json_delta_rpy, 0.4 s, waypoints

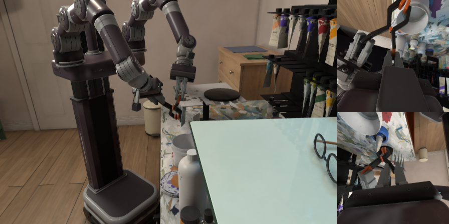R 517 -80 1038, -16 69 -71, -88 -42 -21, 17. L 582 -36 1055, 31 -58 -76, 76 63 -17, 10. Camera 1157 -685 1370, -64 65 -40, 73 69 -4

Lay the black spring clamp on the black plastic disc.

{"right": {"position": {"x": -1.8, "y": -1.1, "z": 2.5}, "rotation": {"roll": 5.1, "pitch": -6.5, "yaw": -6.4}, "grip": 0.00}, "left": {"position": {"x": -3.6, "y": 1.3, "z": -11.2}, "rotation": {"roll": -5.4, "pitch": 8.8, "yaw": 2.7}, "grip": 0.00}}
